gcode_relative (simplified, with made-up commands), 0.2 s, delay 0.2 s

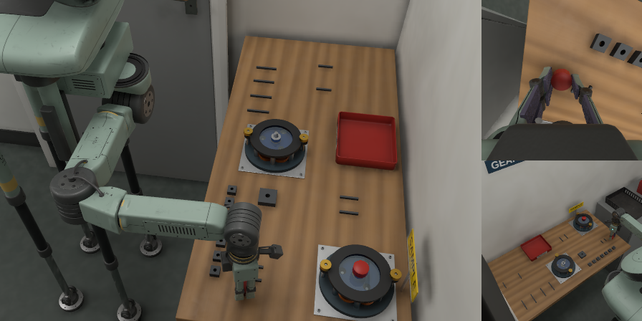R 588 -397 46, 0 0 -100, -31 95 0, 34. Base. Camera 666 -957 1140, -10 65 -76, 99 15 0

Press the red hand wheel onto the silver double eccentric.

G91 G1 X0.5 Y0.0 Z4.7 A0.0 B0.0 C0.0 S22.8
